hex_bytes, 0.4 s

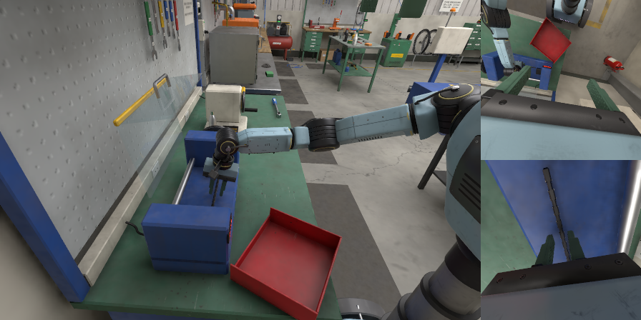R -71 580 670, -19 98 1, -98 -19 5, 27. L 184 3 363, 0 100 0, -6 0 -100, 110. Camera 673, 1 55 83, 100 -2 0

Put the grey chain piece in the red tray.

8007F78ED800800800C178007FF800800800800000
